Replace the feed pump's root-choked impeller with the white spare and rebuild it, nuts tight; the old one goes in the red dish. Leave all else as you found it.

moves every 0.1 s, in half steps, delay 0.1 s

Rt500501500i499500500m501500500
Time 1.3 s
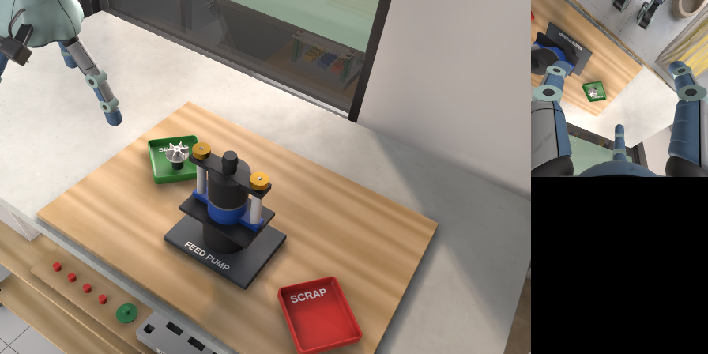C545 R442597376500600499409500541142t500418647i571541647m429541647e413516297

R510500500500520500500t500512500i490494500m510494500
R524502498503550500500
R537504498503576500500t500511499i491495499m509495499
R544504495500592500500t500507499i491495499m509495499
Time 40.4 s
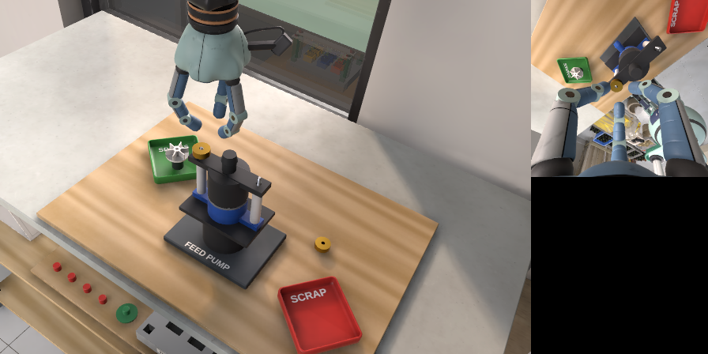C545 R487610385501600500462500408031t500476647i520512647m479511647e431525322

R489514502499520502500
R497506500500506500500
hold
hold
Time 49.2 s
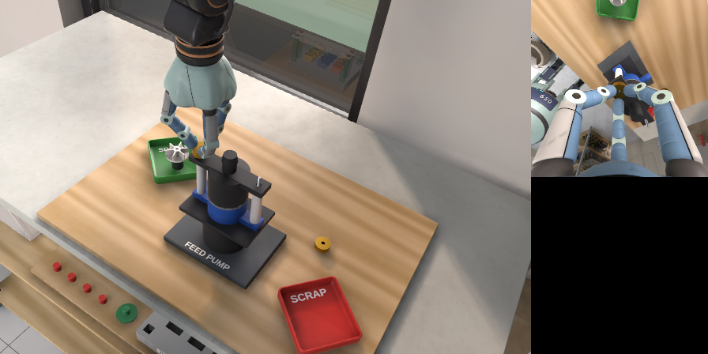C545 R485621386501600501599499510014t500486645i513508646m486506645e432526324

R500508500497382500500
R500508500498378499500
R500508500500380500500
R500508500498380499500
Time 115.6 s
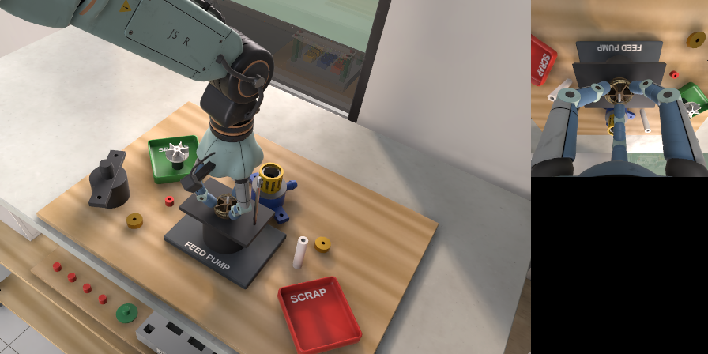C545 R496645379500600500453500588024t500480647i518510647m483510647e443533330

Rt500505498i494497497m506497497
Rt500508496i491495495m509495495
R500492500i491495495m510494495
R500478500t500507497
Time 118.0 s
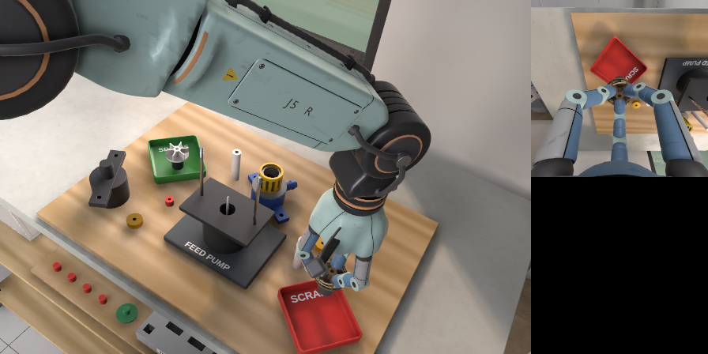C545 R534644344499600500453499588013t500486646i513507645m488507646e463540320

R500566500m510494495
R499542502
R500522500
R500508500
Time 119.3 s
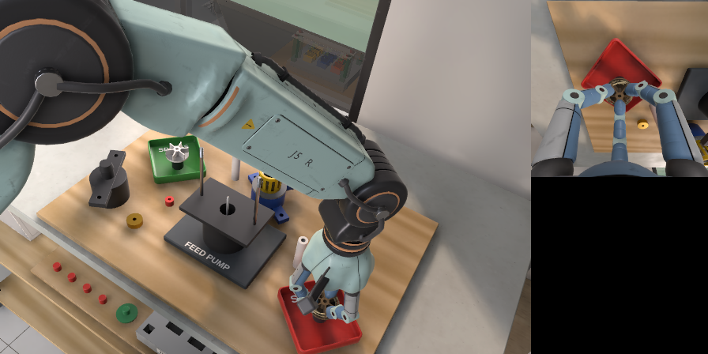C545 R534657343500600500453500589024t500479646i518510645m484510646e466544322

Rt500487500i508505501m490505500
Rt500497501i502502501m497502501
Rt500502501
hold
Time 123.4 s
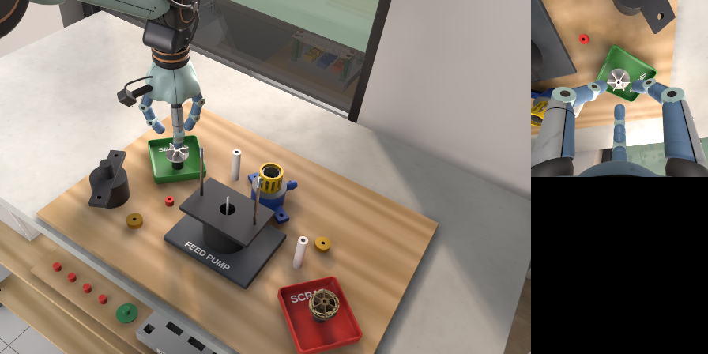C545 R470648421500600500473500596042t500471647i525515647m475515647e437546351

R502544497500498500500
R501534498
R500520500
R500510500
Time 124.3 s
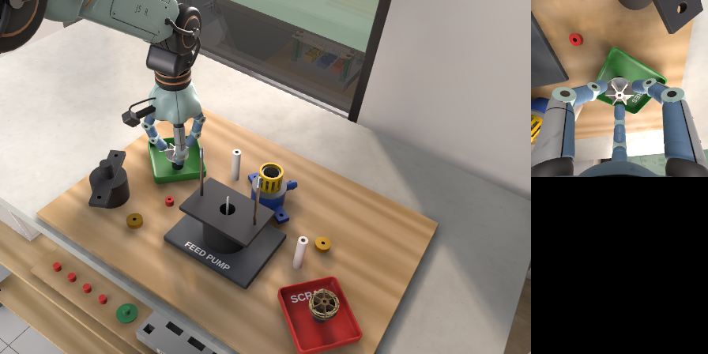C545 R470657421500600500472500596041t500471647i525515647m475515647e438549353

Rt500513500i489494500m511493500
Rt500504500i494497500m503498499
Rt500505498i494497498m506496497
Rt500507496i492495495m510494494
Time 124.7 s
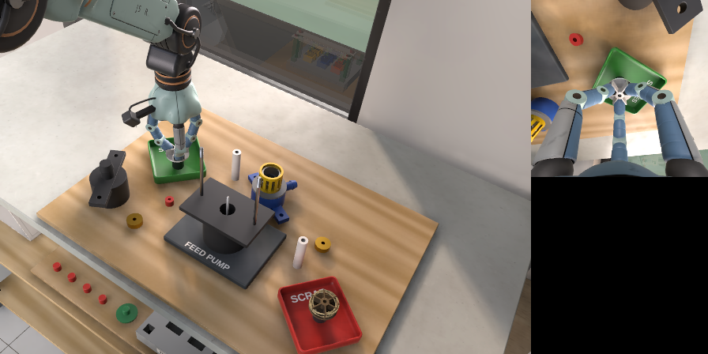C545 R470657421500600500472500596017t500484647i514509647m485508647e438549353

R500492500t500506497i494496496m508495496
R500478500500498500500t500506498i494496497m508496497
R501452498500496500500m507496497
R501422498500494500500
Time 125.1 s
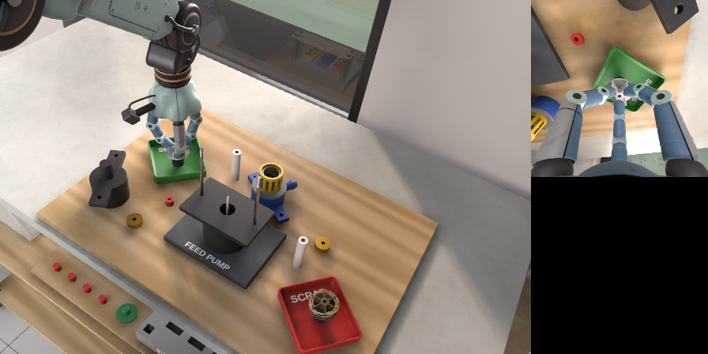C545 R470653421500600500471500596014t500485646i513508646m487508646e438547352

R504402491500494500500
R510400480500494500500
R521406466500492500500t500506497i493496496m508495496
R530416453500492500500t500507496i492495495m509494495
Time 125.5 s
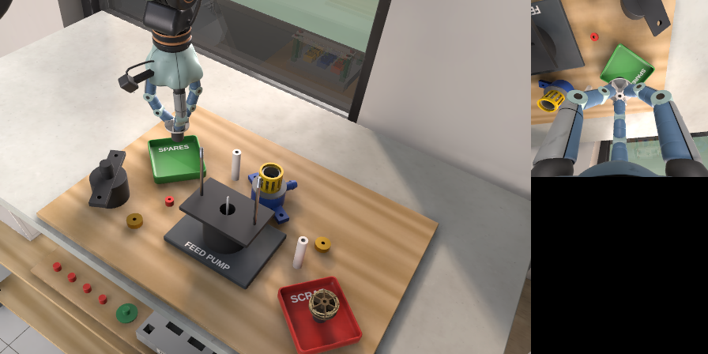C545 R472633418500600500467500594013t500486646i513508646m488508646e435539343

R538428436500492500500t500508496i491495495m510493495
R545440424497492500500
R552446414497492500500
R557450408498492499500
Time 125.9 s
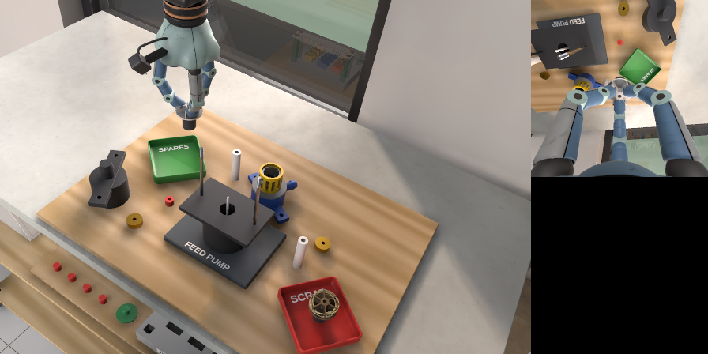C545 R481617403500600500461500592012t500486646i513507645m488507646e435531332

R556460409498492499500
R548476419498494499500
R541504436498494499500
R530530453
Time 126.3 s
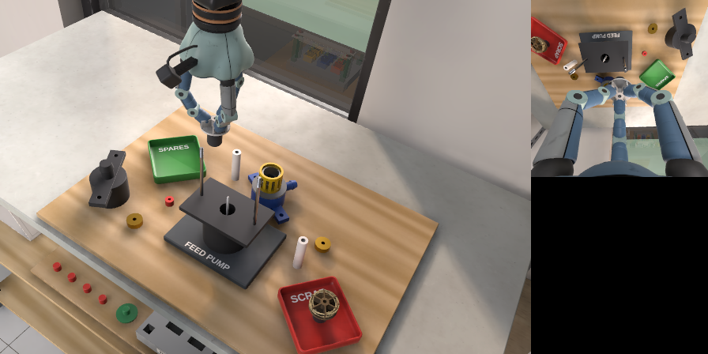C545 R492610384500600501456500590012t500486646i513507645m488507646e434526323

R520542470500496500500t500505498i495497498m506495497
R508540486
R502528497498498499500m506495496
R500512500
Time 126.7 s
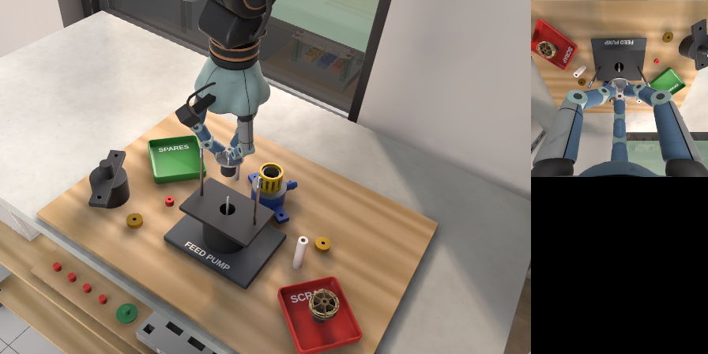C545 R496619379500600501454500589013t500486646i513507646m488507646e436527323

R500502500
hold
hold
R500512500
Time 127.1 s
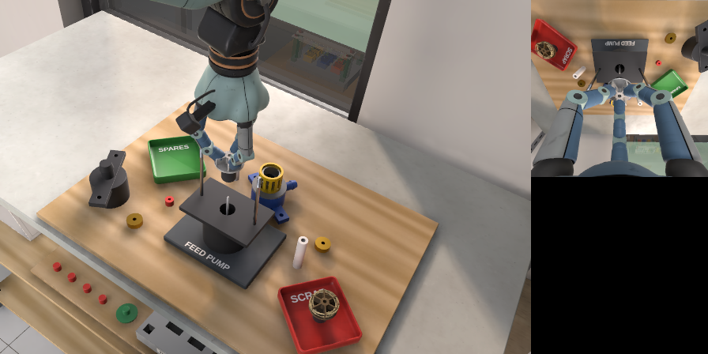C545 R496620379501600500453500588013t500486646i513507646m488507646e436527323

R500526500
R500540500
R500546500
R500540500
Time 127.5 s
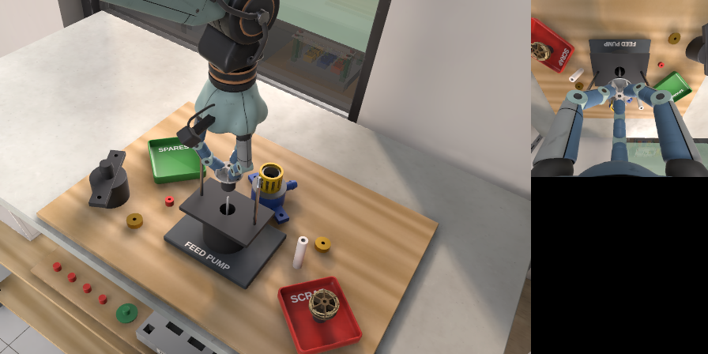C545 R496627379501600500453500588013t500486646i513507646m488507646e438528325

R500530500
R500532500
R500542500
R500552500
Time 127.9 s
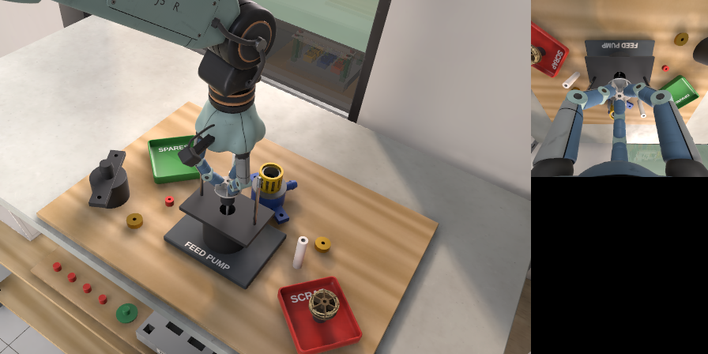C545 R496635378500600500453500588013t500486646i513507646m488507646e440530327

R500556500
R500544500
R500528500
R500512500
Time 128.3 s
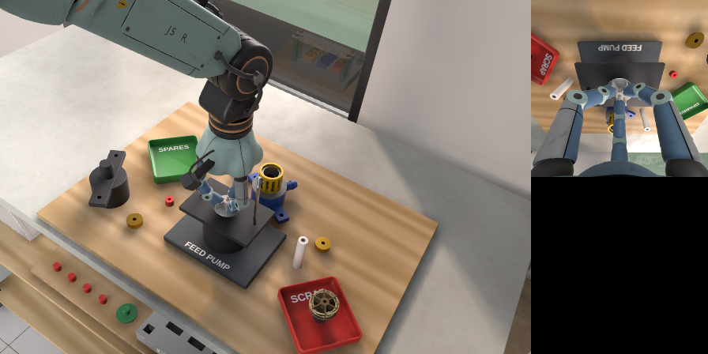C545 R496645378500600500453500588013t500486646i513507646m488507646e443533330

hold
hold
Rt500503499i497499499m503497499
Rt500501500i499500500m501500500
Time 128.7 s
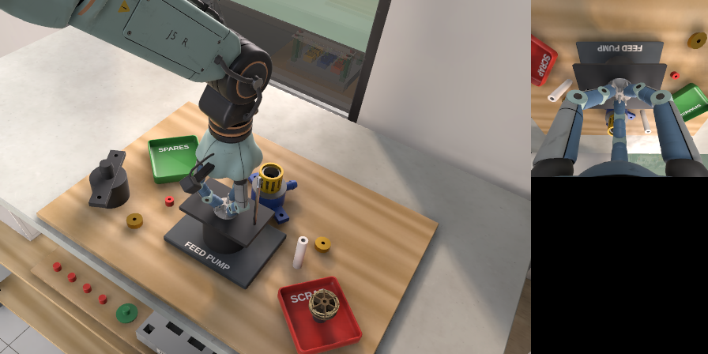C545 R496645378501600500453500588014t500485646i513508646m487507646e443533330

Rt500498500i502501500m498501500
Rt500496500i504502500m496502500
Rt500488500i510505500m490505500
Rt500485500i513508500m487507500
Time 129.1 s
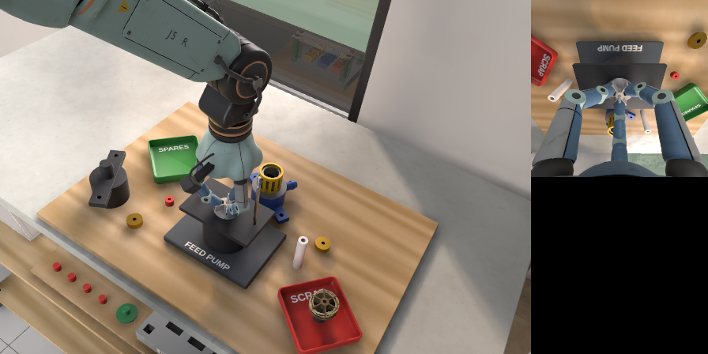C545 R496645378501600500453500588027t500478647i519511646m482510646e443533330

Rt500489500i509505500m490506500
Rt500496500i504503500m495503500
Rm499501500
Rt500501500
R500490500
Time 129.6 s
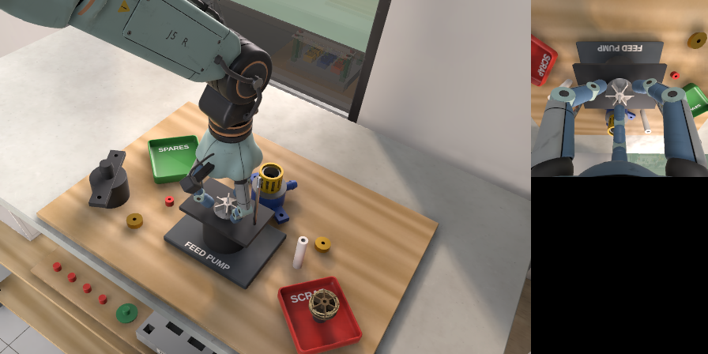C545 R496645378501600500453500588042t500471647i525515646m475515646e443533330

R500468500
R500436500500504500500
R498404499499512502500
R496390499499518502500
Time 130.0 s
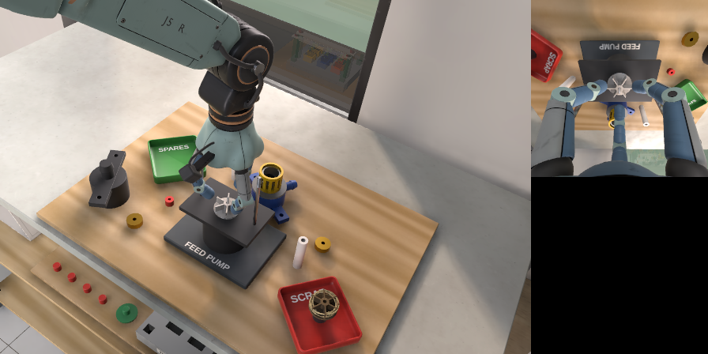C545 R496635379501600500455500589042t500471647i525515646m475515646e439529326

R492398504500518500500
R477426518500516500500
R453464532499516502500
R431500548500516503500
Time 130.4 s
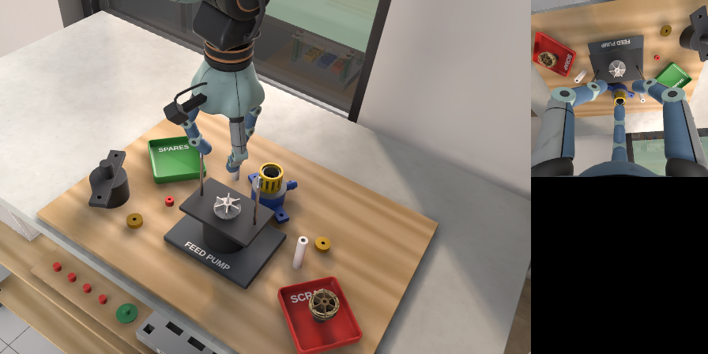C545 R492616381501600500468500595042t500471647i525515646m475515646e433526323

R414524561502518501500
R414540561500520500500
R429552552500518500500
R451570536502514501500
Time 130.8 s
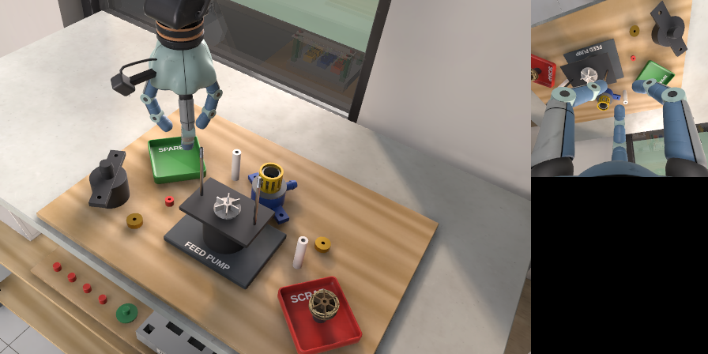C545 R473624395501600499483501599042t500471647i525515646m475515646e430527327

R474592518
R492608507502502501500
R500612503
R500596500
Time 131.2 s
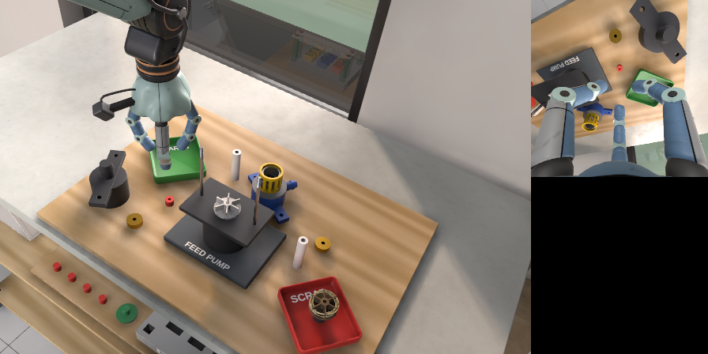C545 R469643397500600500486500599042t500471647i525515646m475515646e434533336

R500564500
R500536500
hold
hold
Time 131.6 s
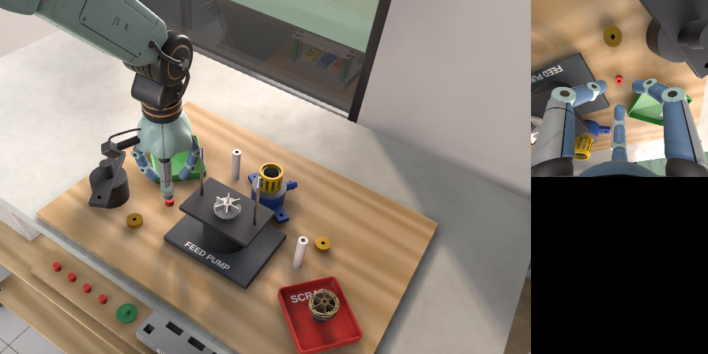C545 R469655397500600500486500599042t500471647i525515646m475515646e436536340

hold
hold
R500514500
R500528500
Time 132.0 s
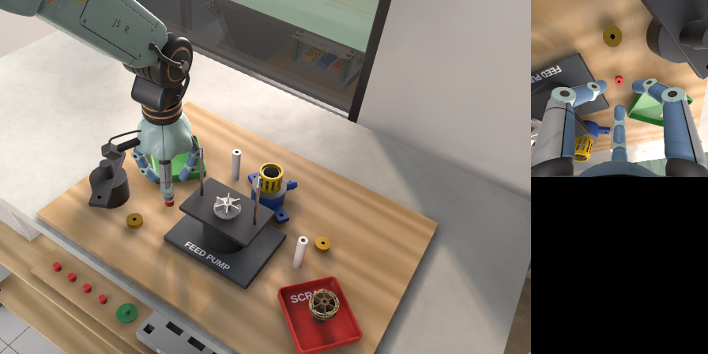C545 R469656397500600500486500599042t500471647i525515646m475515646e436537340

R500538500
R500542500
R500536497
R500522500
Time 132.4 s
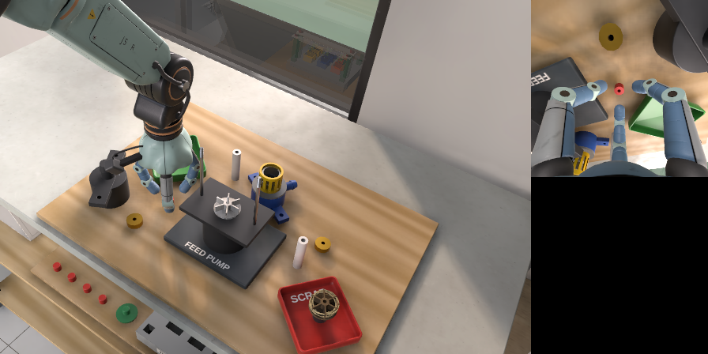C545 R469665397500600500486500599042t500471647i525515646m475515646e438540344

hold
R500502500
hold
hold
Rt500506500i496497500m505497500
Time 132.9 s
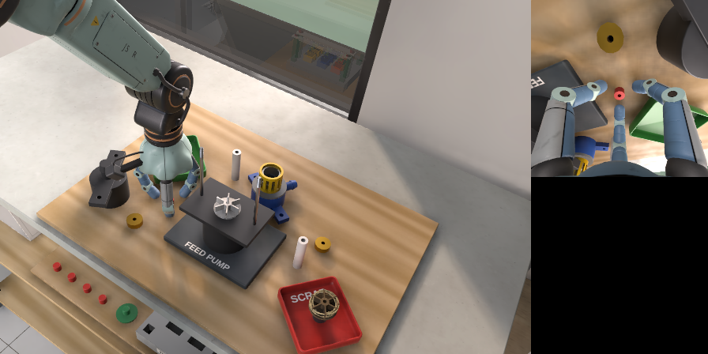C545 R469666397500600500486500599042t500471647i525515646m475515646e438541344

Rt500512500i491494500m510494500
Rt500512500i491494500m510494500
Rt500512500i490494500m510494500
Rt500505500i491495500
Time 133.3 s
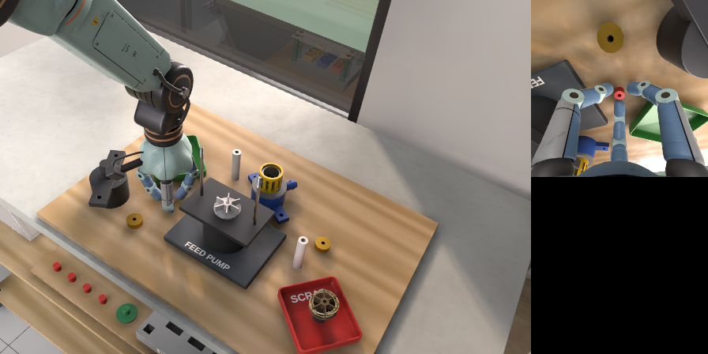C545 R469666397500600500486500599019t500484647i516509646m484509647e438541344

Rt500505500i496498500
hold
Rt500504498i497498498m505498498
Rt500506496i492495495m509495495
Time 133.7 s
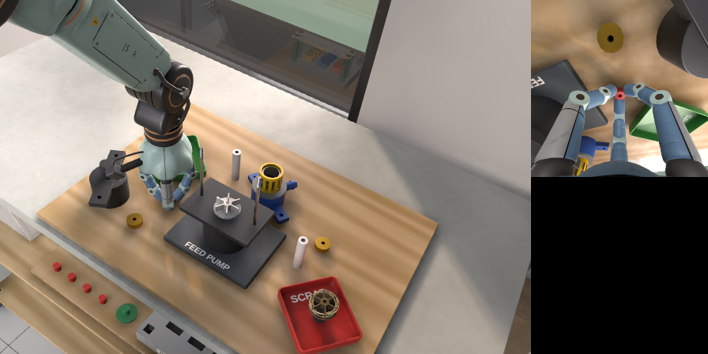C545 R469666397500600500486500599012t500487647i513507647m487508647e438541344

Rt500507496i490494494m510494494
R500498500t500505498i492496496m507495496
R500484500500498500500t500505498
R500464500500496500500i493497497m506496497
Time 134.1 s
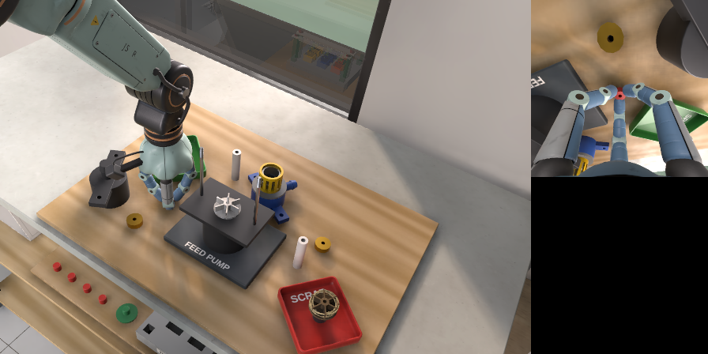C545 R469664397500600500486500599011t500487646i513507646m488507646e438540344

R500434500500492500500t500506497m507497497
R500406500500488500500
R500388497500486500500
R500378497499484502500t500506497i492495496m508495496
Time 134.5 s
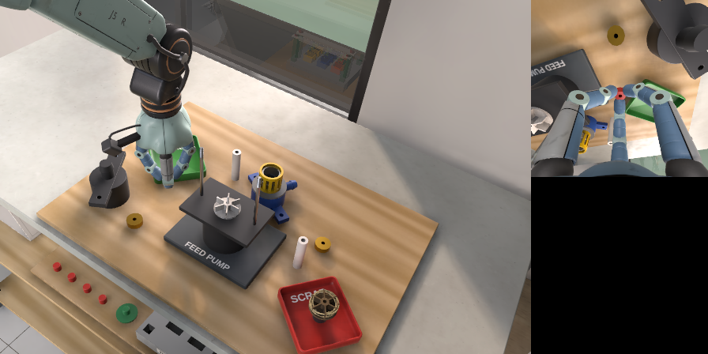C545 R469645397500600501478499597011t500488646i513507646m488507646e433532335

R505380496497484500500t500507497i491494495m509494495
R512392491498486499500t500508496i490494494m510494494
R527410480500486500500i489494494
R544430471499486502500
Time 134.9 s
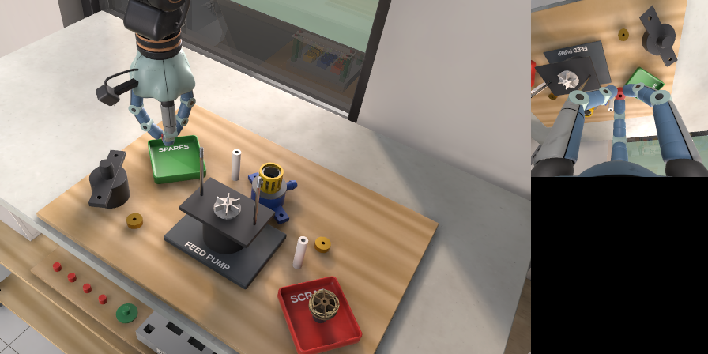C545 R472622395500600501467500594010t500488646i513507646m489507646e429526326

R560458460499488502500
R570482453498490499500
R578500446498488499500t500506497i491496495m507496496
R578510446500488500500i492496496m506496497
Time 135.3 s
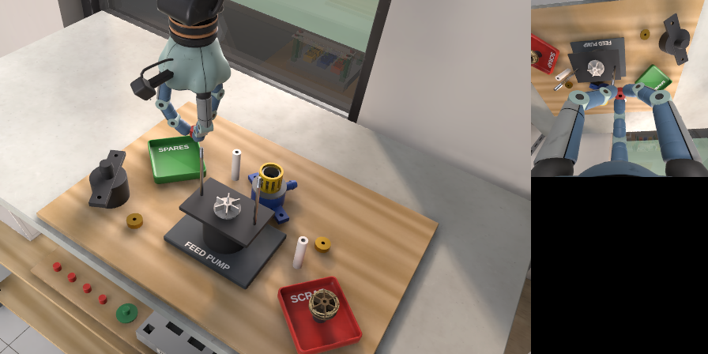C545 R489616383499600500457500590011t500488646i513507646m488507646e432526323

R560516460500490500500
R534518478500494497500t500505498i493496497
R513512492
R502504497
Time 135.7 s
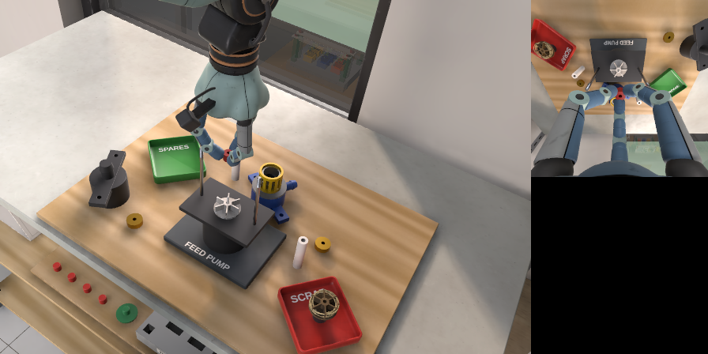C545 R496619379500600500454500589011t500488646i513507646m488507646e436527323

hold
hold
R500514500
R500532500
R502554501
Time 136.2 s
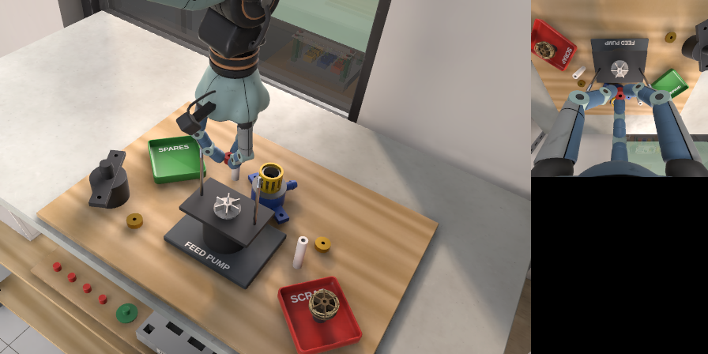C545 R496622379500600500454500589011t500488646i513507646m488507646e436527324

R503570500
R501568498
R500554500
R500538500
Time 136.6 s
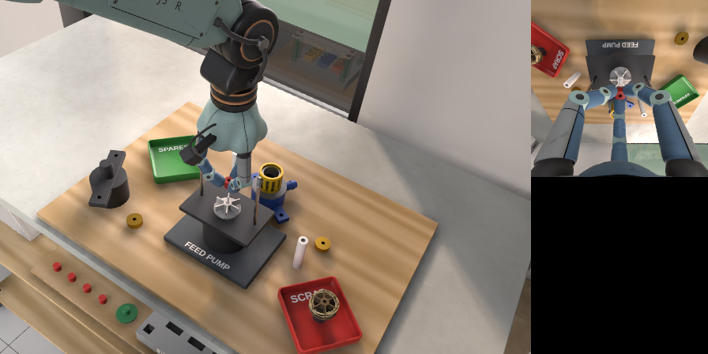C545 R496636378500600500454500589011t500488646i513507646m488507646e440531327

R500528500
R500522500
R500518500
R500512500
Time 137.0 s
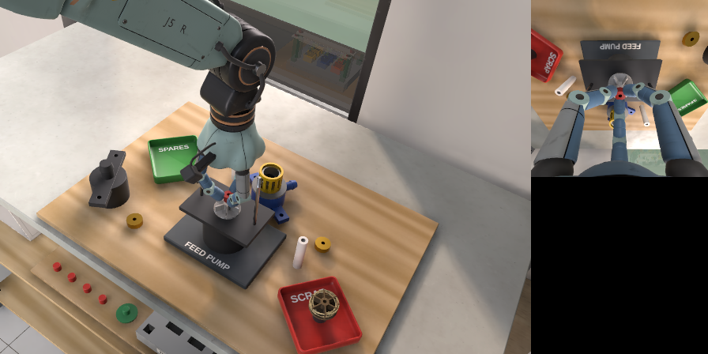C545 R496642378500600500454500589011t500488646i513507646m488507646e442532329

hold
hold
Rt500504498i494497497m505497498
Rt500501499i498499499m502499499
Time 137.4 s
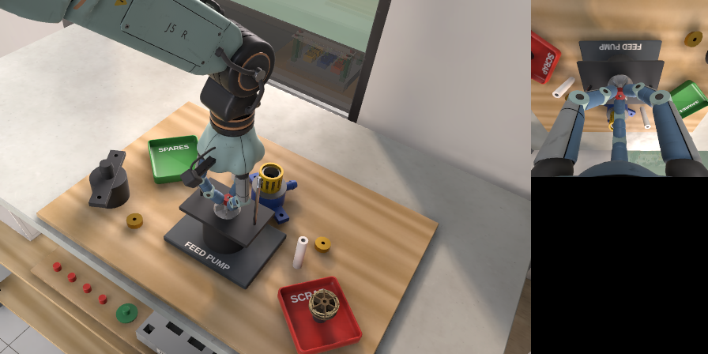C545 R496642378500600500454500589011t500488646i513507646m488507646e442532329

Rt500499500i501501500m499501500
Rt500497500i503502500m497502500
Rt500495500i504503500m496502500
Rt500482500i515509500m485508500
